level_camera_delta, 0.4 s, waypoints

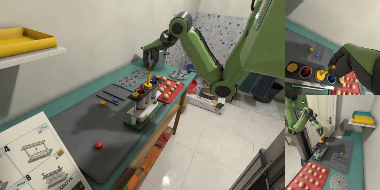R 54 264 636, 0 100 1, -70 -1 72, 3, tips 15 36 124, 24 54 126, 6 55 125, -10 44 55. Base. Camera 545, 4 55 84, 100 -7 0

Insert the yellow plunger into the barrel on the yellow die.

R500516499500497499497t501507498i499496498m499496499r500500500 B500500500
